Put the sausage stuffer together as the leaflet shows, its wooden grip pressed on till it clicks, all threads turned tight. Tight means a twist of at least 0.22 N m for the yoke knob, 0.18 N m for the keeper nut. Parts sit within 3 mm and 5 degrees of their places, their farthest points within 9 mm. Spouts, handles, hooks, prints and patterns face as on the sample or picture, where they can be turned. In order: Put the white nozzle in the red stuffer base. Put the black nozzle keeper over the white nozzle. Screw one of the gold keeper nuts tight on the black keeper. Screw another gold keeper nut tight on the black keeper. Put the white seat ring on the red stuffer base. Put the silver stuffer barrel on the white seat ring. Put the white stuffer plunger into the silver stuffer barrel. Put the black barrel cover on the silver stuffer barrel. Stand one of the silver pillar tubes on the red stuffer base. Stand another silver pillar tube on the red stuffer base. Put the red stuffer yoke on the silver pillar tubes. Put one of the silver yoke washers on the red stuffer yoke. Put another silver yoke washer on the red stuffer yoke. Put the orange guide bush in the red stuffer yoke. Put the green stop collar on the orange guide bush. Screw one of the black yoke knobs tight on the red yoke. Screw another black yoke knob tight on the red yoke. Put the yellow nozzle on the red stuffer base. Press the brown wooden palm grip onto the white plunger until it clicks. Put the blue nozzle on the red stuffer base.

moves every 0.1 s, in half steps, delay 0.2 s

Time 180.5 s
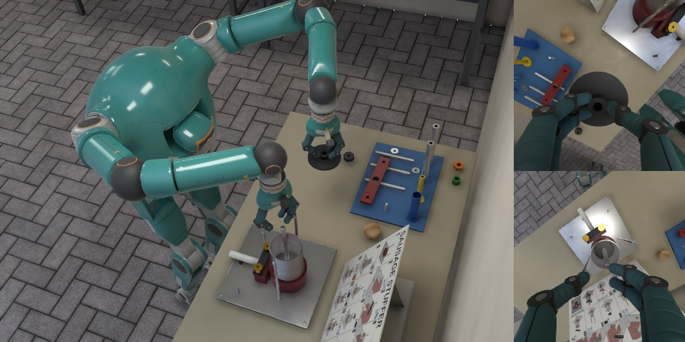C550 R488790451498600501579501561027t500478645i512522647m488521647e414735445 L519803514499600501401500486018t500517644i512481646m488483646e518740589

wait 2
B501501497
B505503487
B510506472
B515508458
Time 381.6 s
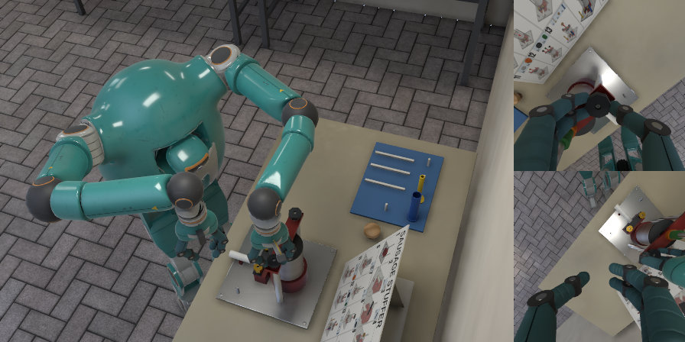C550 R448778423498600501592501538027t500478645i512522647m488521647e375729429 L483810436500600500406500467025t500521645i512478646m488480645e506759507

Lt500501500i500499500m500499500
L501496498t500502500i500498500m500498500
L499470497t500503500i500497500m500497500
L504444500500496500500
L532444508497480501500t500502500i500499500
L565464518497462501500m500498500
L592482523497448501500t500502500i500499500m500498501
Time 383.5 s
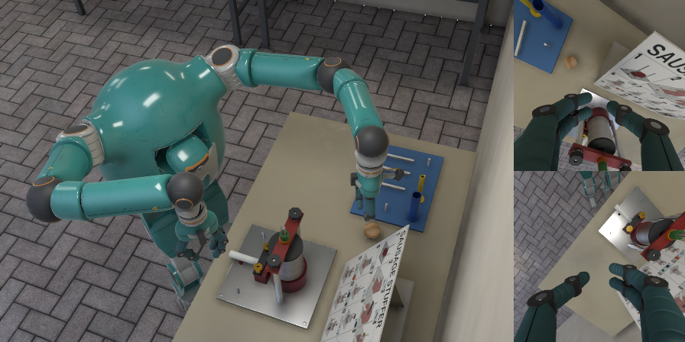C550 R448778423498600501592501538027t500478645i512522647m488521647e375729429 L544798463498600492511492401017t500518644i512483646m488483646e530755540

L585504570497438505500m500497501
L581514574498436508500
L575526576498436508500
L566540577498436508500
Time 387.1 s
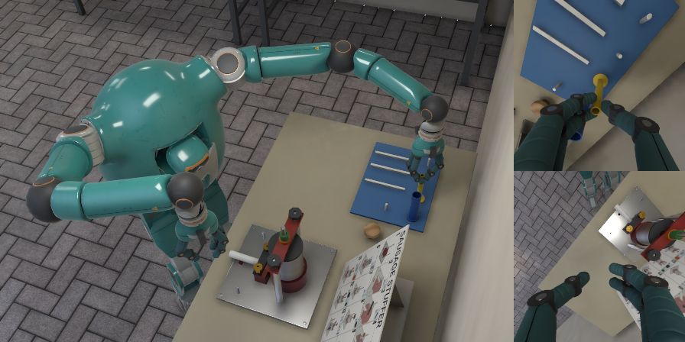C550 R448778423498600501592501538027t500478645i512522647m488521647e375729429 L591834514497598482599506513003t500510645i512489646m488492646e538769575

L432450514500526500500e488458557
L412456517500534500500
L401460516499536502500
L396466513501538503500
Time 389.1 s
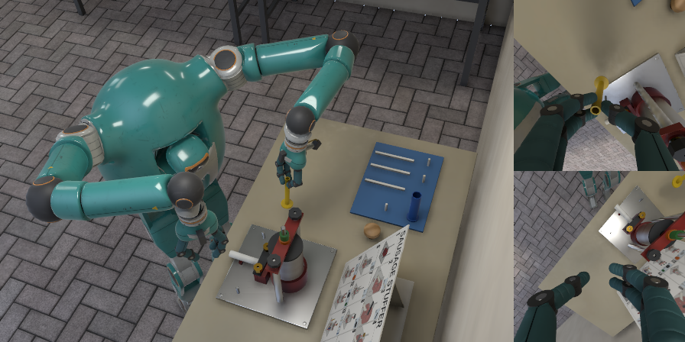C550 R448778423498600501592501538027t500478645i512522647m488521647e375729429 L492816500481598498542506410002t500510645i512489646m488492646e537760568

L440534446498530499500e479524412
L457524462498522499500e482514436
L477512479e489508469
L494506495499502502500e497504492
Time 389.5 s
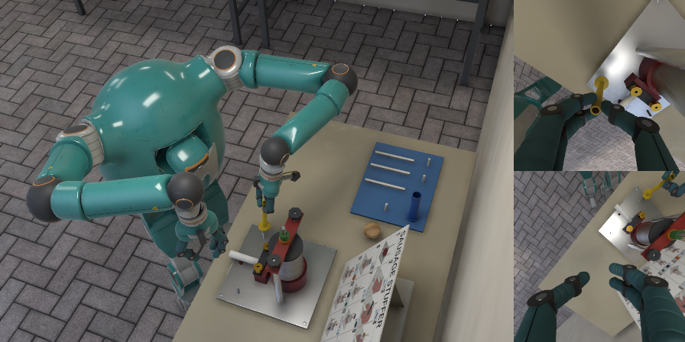C550 R448778423498600501592501538027t500478645i512522647m488521647e375729429 L476825487481598503517506402002t500510645i512489646m488492646e533768544

hold
L501502503500500500500
hold
L502500501503500495500t500494498i500508497m500504499
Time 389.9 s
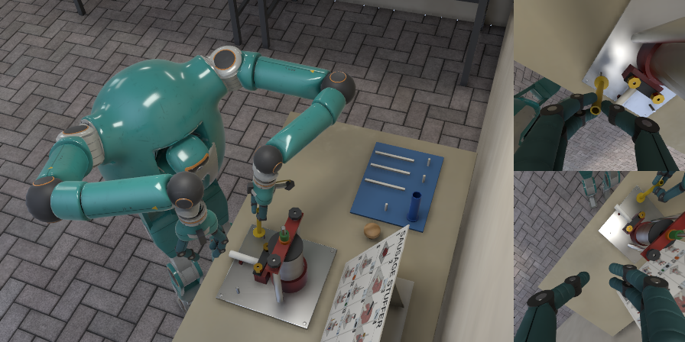C550 R448778423498600501592501538027t500478645i512522647m488521647e375729429 L473827485481598503513506401002t500510645i512489646m488492646e532769540

L504502502505500491500
L503504499506500489500
L502504501507500490500
L502502501
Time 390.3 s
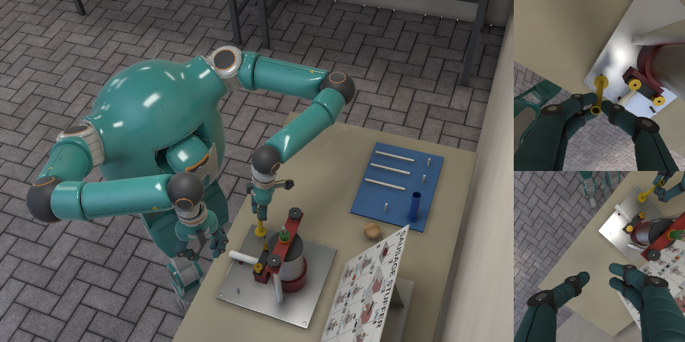C550 R448777423498600501592501538027t500478645i512522647m488521647e375729429 L473826485484599505513507401003t500510645i512489646m488492646e531768539

hold
hold
hold
L497500496
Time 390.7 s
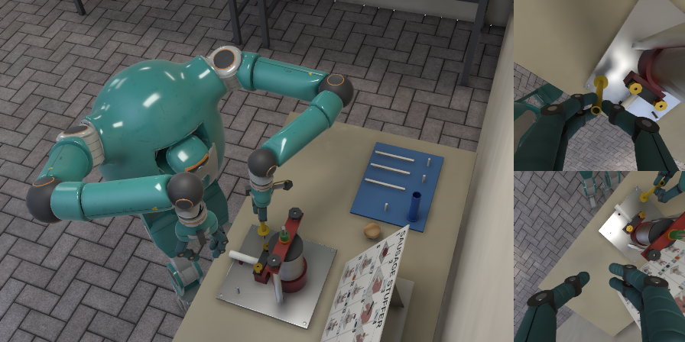C550 R448778423498600501592501538027t500478645i512522647m488521647e375729429 L474827485489599508513509401002t500510645i512489646m488492646e530767536

L497500494
hold
hold
hold
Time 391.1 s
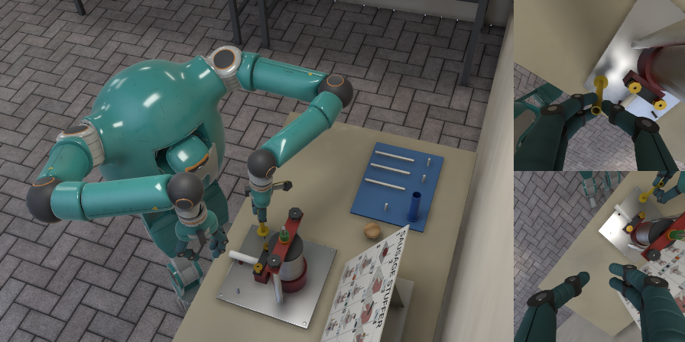C550 R448778423498600501592501538027t500478645i512522647m488521647e375729429 L474827484489599508513509401002t500510645i512489646m488492646e530767536

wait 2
L500502500
L500508500
L500512500
L500512500
L502508501
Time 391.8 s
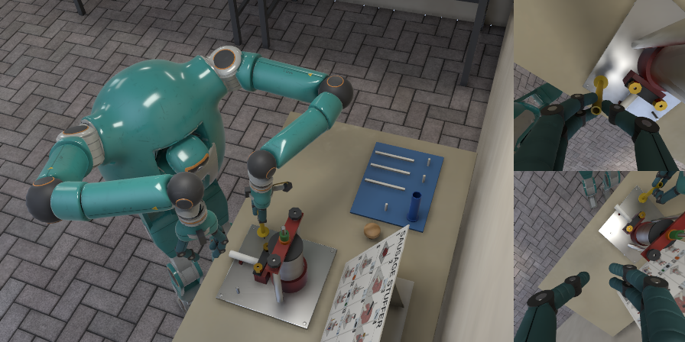C550 R448778423498600501592501538027t500478645i512522647m488521647e375729429 L473828484488599508513509401002t500510645i512489646m488492646e530768536

hold
hold
hold
L499510502
L500520504
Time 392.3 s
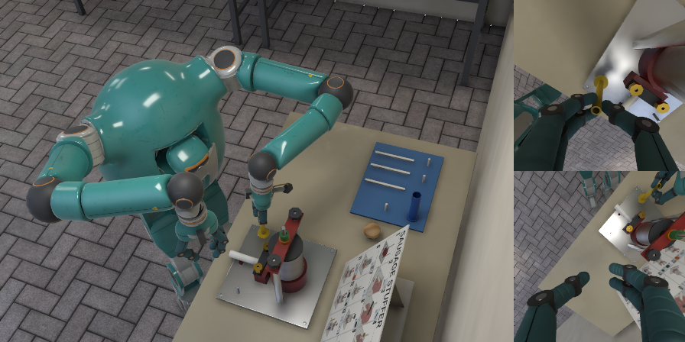C550 R448778423498600501592501538027t500478645i512522647m488521647e375729429 L474830484489599508513509401002t500510645i512489646m488492646e530769536

L501526503
L502526501
L500518500
L500506500
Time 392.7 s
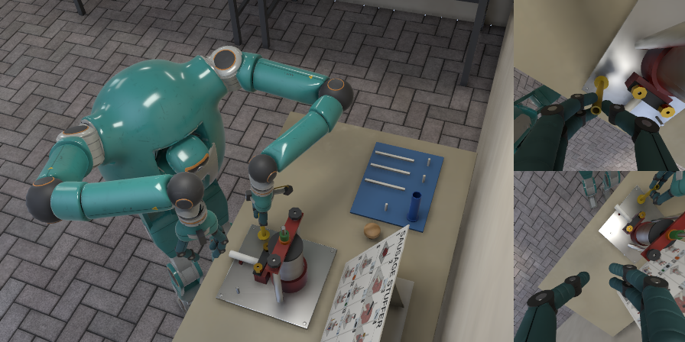C550 R448778423498600501592501538027t500478645i512522647m488521647e375729429 L474833485488599508513509401002t500510645i512489646m488492646e530771536

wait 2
Lt500497499i500504499m500502500
Lt500501500i500501500m500501500
Lt500501500i500499500m500499500
Lt500502500i500497500m500497500
Lt500503500i500496500m500496500
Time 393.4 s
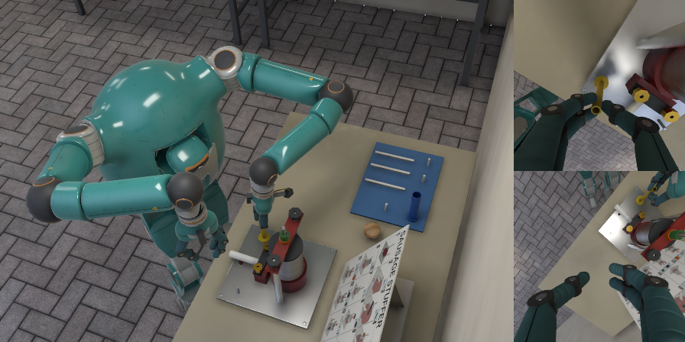C550 R448778423498600501592501538027t500478645i512522647m488521647e375729429 L474835485488599508513509401004t500511646i512489647m488491647e530772536

Lt500508500i500492500m500490500
Lt500512500i500488500m500486500
Li500492500m500489500
hold
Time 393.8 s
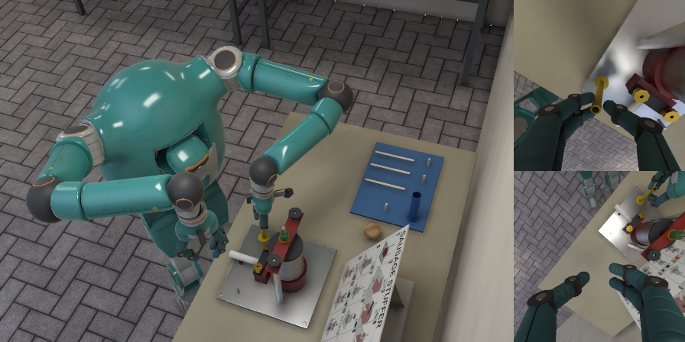C550 R448778423498600501592501538027t500478645i512522647m488521647e375729429 L474835485488599508513509401013t500516646i512484647m488487647e530772536

hold
hold
hold
L502472501
L506444505500498500500t500503500i500496500m500497500
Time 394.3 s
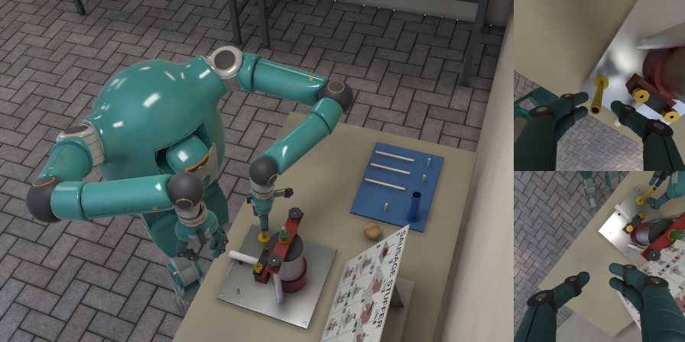C550 R448778423498600501592501538027t500478645i512522647m488521647e375729429 L474835485488599508513509401032t500525646i512476647m488476647e530772536

L526428520501488498500t500512500i500488500m500488500
L548426539502478496500
L562426546499474497500
L568432547499474497500
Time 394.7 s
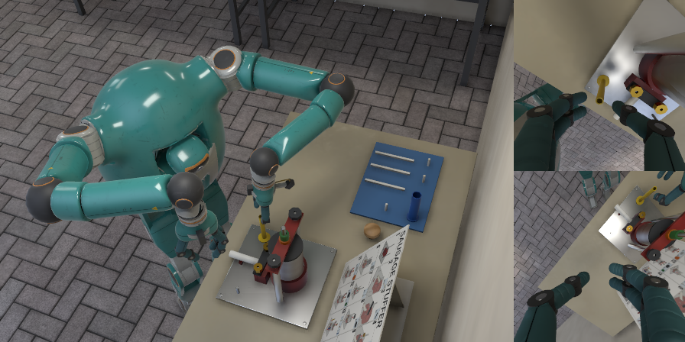C550 R448778423498600501592501538027t500478645i512522647m488521647e375729429 L476825487489599508517509402040t500529646i512472647m488472647e532766539

L575440542500472496500
L586450534500470496500i500499500
L596466523502470496500
L603480515502472496500e499482554
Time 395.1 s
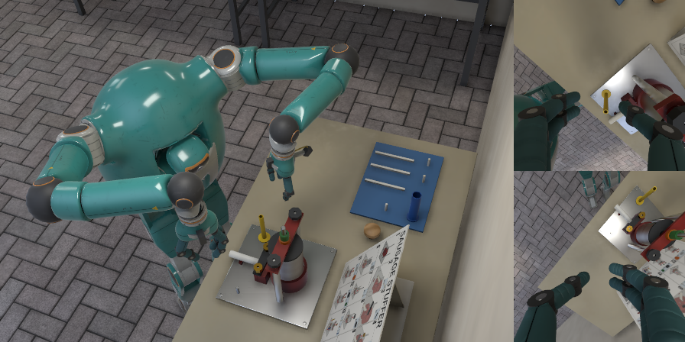C550 R448778423498600501592501538027t500478645i512522647m488521647e375729429 L492811497491599505537508407055t500537646i512465647m488464647e536757558

L606492508500472496500
L607502502500472496500
L602522495500472496500
L597536488499470493500
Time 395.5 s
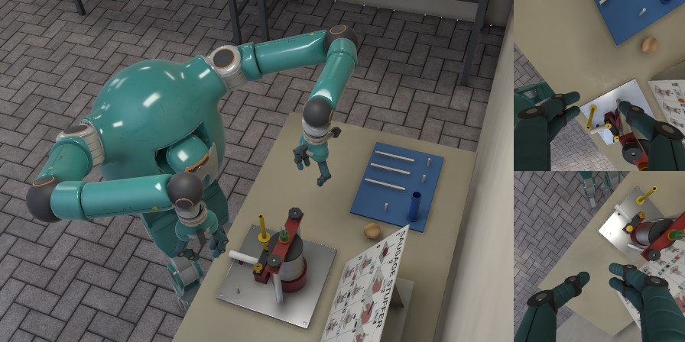C550 R448777423498600501592501538027t500478645i512522647m488521647e375729429 L514805500492600503557507418055t500537646i512464647m488464647e536753571

L585554479501470494500
L573570473501470494500
L559582470499472493500
L549588467498472495500
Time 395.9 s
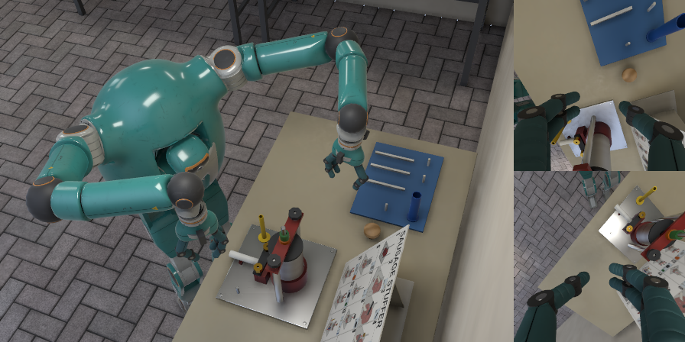C550 R448778423498600501592501538027t500478645i512522647m488521647e375729429 L535813497494600502574505433055t500537646i512464647m488464647e537757571

L545590465498474495500
L543588466498474495500
L537574472498478495500
L527556478500484496500
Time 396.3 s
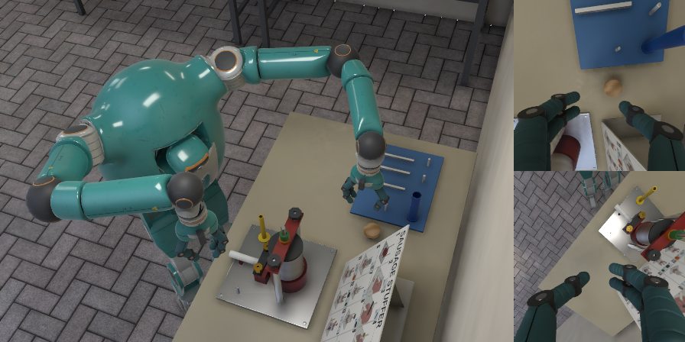C550 R448778423498600501592501538027t500478645i512522647m488521647e375729429 L547832490497600501587503450055t500537646i512464647m488464647e537766563

L515528488499492497500
hold
hold
L500500500500500500500
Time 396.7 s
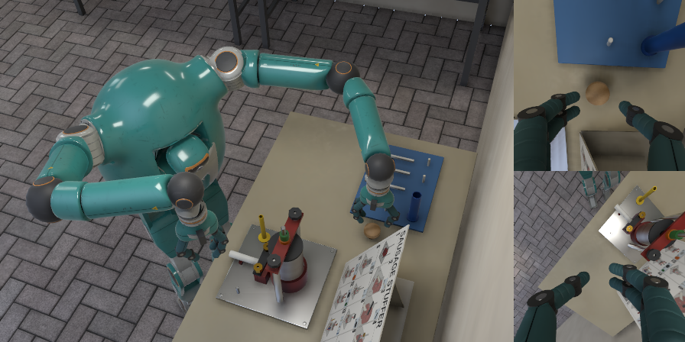C550 R448778423498600501592501538027t500478645i512522647m488521647e375729429 L553844485499600501592501461055t500537646i512464647m488464647e537773556

hold
hold
L496518500
L494536499
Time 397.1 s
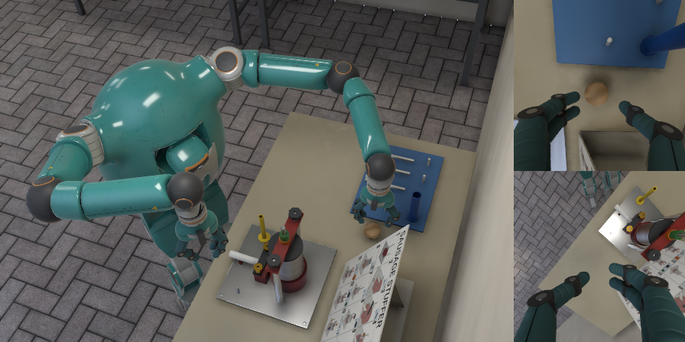C550 R448778423498600501592501538027t500478645i512522647m488521647e375729429 L553844485500600501592501462055t500537646i512464647m488464647e537773556

L496544500
L498542499
L498538499e498512495
L500532500t500495500i500504500m500505500
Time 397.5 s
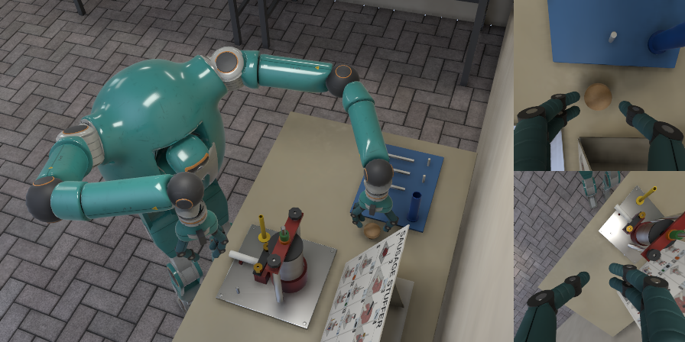C550 R448778423498600501592501538027t500478645i512522647m488521647e375729429 L552850485500600501592501462055t500537646i512464647m488464647e536776556

L500516500i500505500
L500506500t500495500i500505500m500505500
Lt500494500i500505500m500506500
L500500500t500494500i500506500m500506500
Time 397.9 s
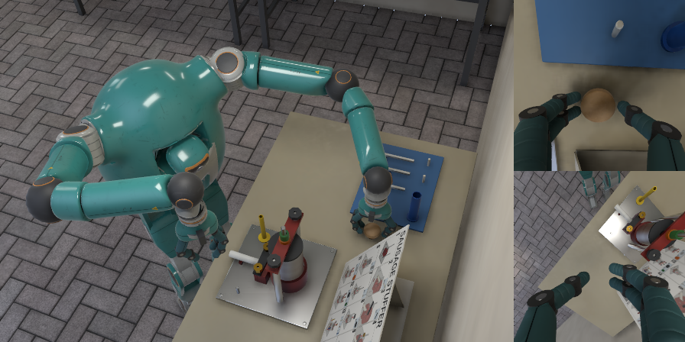C550 R448778423498600501592501538027t500478645i512522647m488521647e375729429 L552857485499600501592501462049t500534646i512467647m488467647e536779555

Lt500494500i500506500m500506500
Lt500493498i500504499m500505499
Lt500482494i500513496m500513496
Lt500471489i500521493m500522493
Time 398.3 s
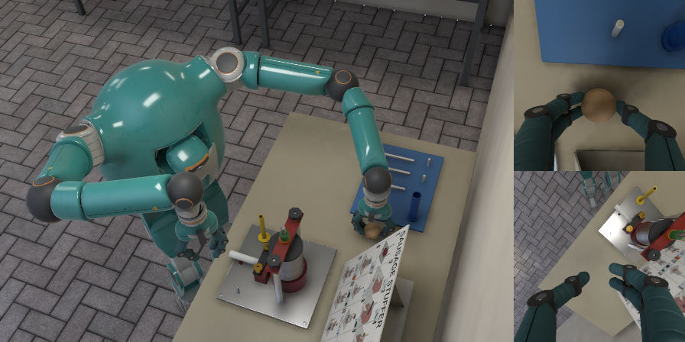C550 R448778423498600501592501538027t500478645i512522647m488521647e375729429 L552857484500600500592501462041t500530646i512471647m488472647e536779555

Lt500470487i500524492m500524492
Lt500469487i500525492m500525492
Lm500525491
hold
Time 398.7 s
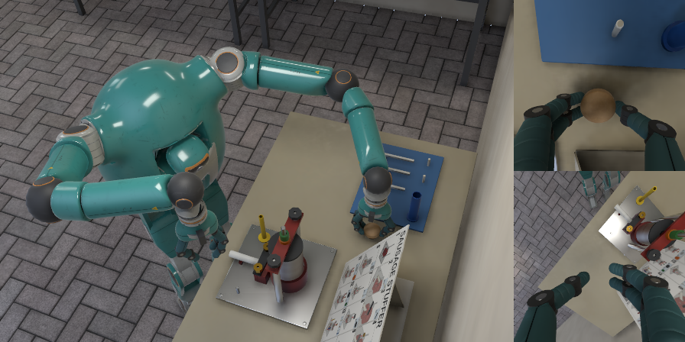C550 R448778423498600501592501538027t500478645i512522647m488521647e375729429 L552857484500600500592501462038t500527645i512472647m488472647e536779555

L500496500
L498472499
L496444498500502500500
L488420493500506500500
L475406487500510500500
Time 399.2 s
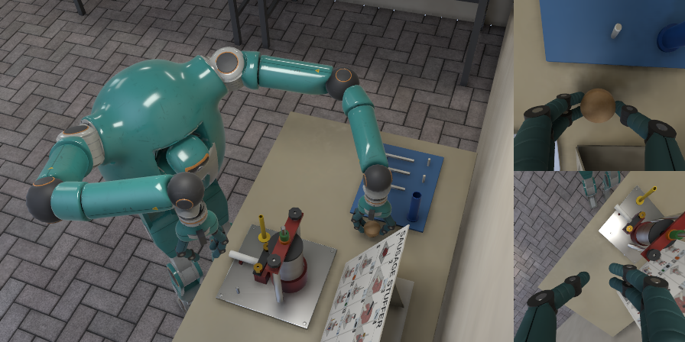C550 R448778423498600501592501538027t500478645i512522647m488521647e375729429 L552853484500600500592500461038t500527645i512472647m488472647e536777555

L472398485500512500500
L470396484501514503500
L473394483501514503500
L473394483500514500500
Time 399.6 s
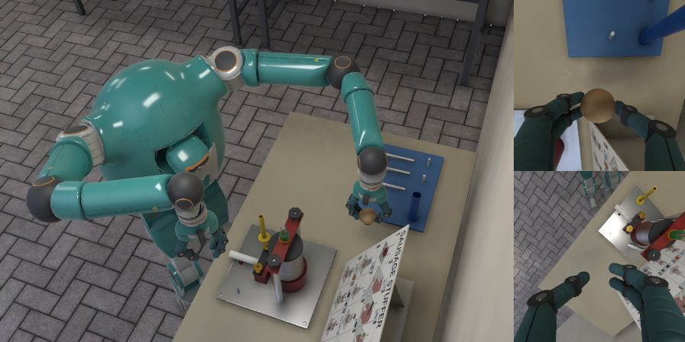C550 R448778423498600501592501538027t500478645i512522647m488521647e375729429 L547832482500600500589500454038t500527645i512472647m488472647e537768556

L472396485500514500500
L470396484500514500500
L471396482502514501500
L467398481500514500500e484450471
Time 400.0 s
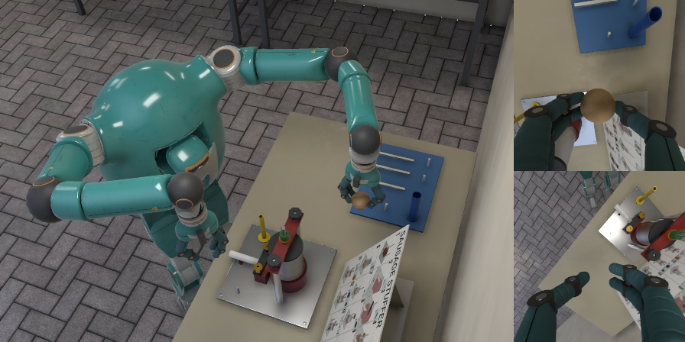C550 R448778423498600501592501538027t500478645i512522647m488521647e375729429 L541809479500600500583500445038t500527645i512472647m488472647e535759553

L453412473500514500500
L435426464500516500500
L419454455500516500500e472462454
L411480451500514500500e470468450
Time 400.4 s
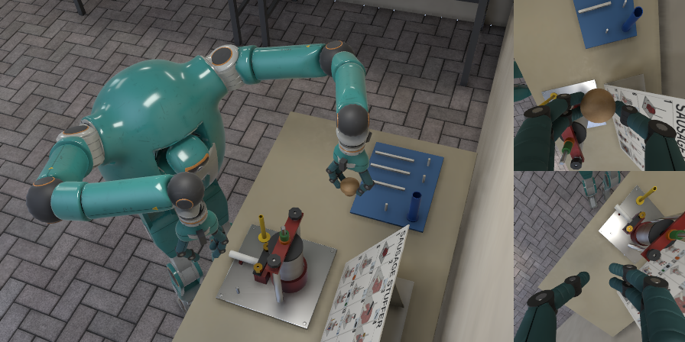C550 R448778423498600501592501538027t500478645i512522647m488521647e375729429 L532788474500600500577500436038t500527645i512472647m488472647e532749547

L405498448500514500500e471486444
L404512445499514502500e471498439
L408522447499514502500
L411522451500512500500
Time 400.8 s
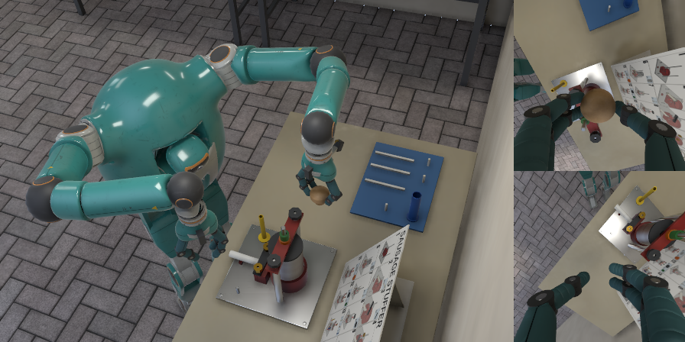C550 R448778423498600501592501538027t500478645i512522647m488521647e375729429 L511784463500600500569500427038t500527645i512472647m488472647e525743536

L424520460500510500500
L446518469500508500500
L473510483
L491504495499502502500
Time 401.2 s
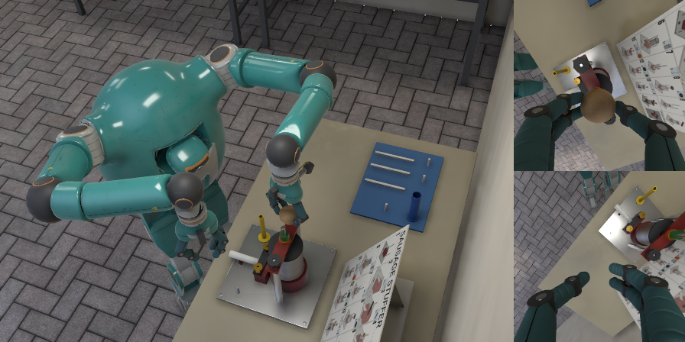C550 R448777423498600501592501538027t500478645i512522647m488521647e375729429 L493789454500600501562501422038t500527645i512472647m488472647e518744524

hold
L502500501
hold
hold
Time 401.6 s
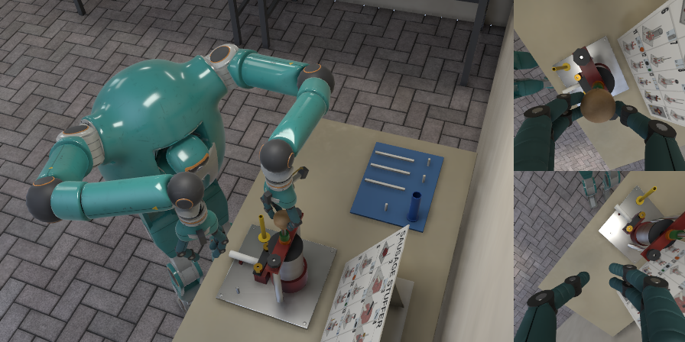C550 R448778423498600501592501538027t500478645i512522647m488521647e375729429 L491790452499600500561501421038t500527645i512472647m488472647e516745521

L500502500501500498500
L499506502
L497508501501500498500
L497510501502500496500
L496510500
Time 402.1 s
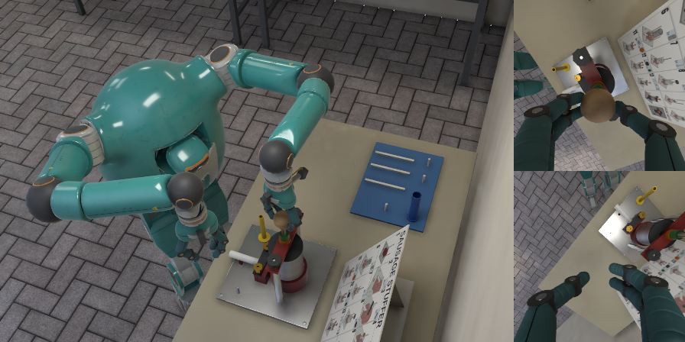C550 R448778423498600501592501538027t500478645i512522647m488521647e375729429 L491790452500600501561501421038t500527645i512472647m488472647e516745521

L497510501
L500510500
L500510500
L500510500
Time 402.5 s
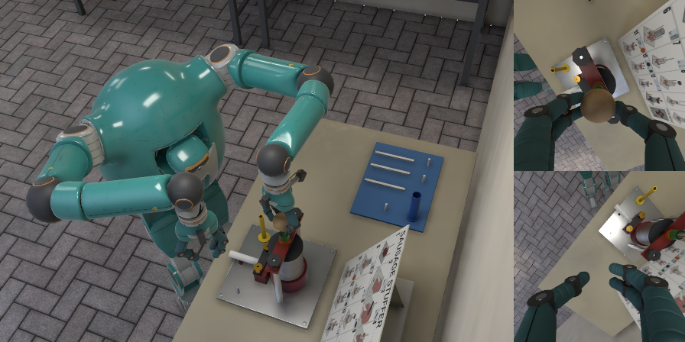C550 R448778423498600501592501538027t500478645i512522647m488521647e375729429 L491793452501600502561500421038t500527645i512472647m488472647e516746521

L500510500
L500508500
L500510500
L500508500
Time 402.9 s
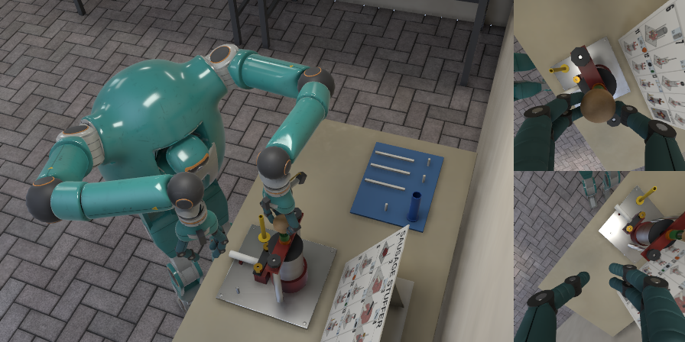C550 R448778423498600501592501538027t500478645i512522647m488521647e375729429 L490795452501600502561500421038t500527645i512472647m488472647e517747521

hold
hold
L500508500
L500514500
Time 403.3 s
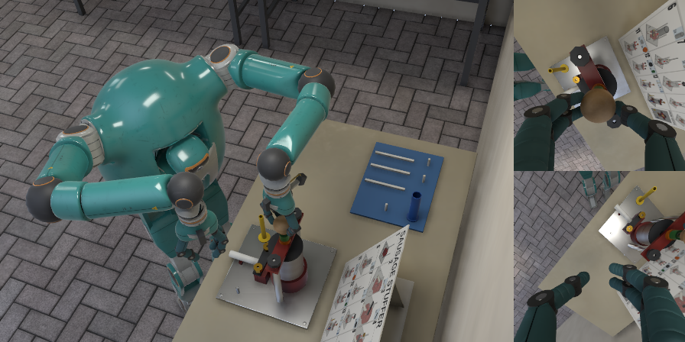C550 R448778423498600501592501538027t500478645i512522647m488521647e375729429 L490796452501600501561500421038t500527645i512472647m488473647e517747521

L500518500
L502522501
hold
L500520500
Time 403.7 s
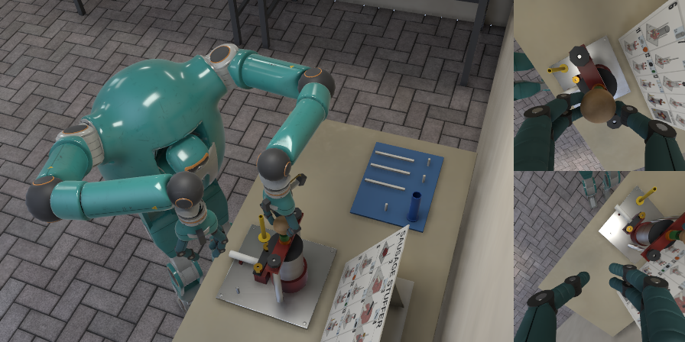C550 R448778423498600501592501538027t500478645i512522647m488521647e375729429 L490796453501600501561500421038t500527645i512472646m488473646e517748521

L500520500503500499500
hold
R501494498 L500518500
R501472498 L500510500
